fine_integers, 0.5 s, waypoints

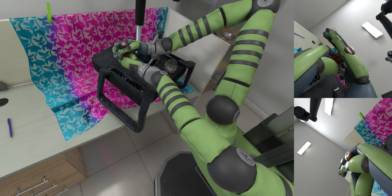R 361 -601 452, 89 46 -4, 46 -89 0, 0, tips 16 48 146, 22 57 140, 5 43 141. L 282 -698 414, -26 -96 0, -96 26 1, 0, tips 16 -44 147, 22 -52 142, 5 -39 140. Camera 537 -124 785, -39 -52 -76, -87 49 11
36060,-60111,45210,-20011,-4924,-19179,0,1615,4763,14572,2218,5702,14012,510,4340,14103,28232,-69754,41397,10121,-13187,10072,0,1561,-4353,14720,2227,-5204,14181,471,-3890,13981

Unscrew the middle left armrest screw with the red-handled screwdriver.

36084,-58625,45065,-19394,-5802,-18581,0,1813,7428,13744,2028,4091,13539,506,3210,13767,27624,-71093,41104,10614,-12945,10674,0,1753,-6881,13911,1924,-3040,13274,520,-3241,13730
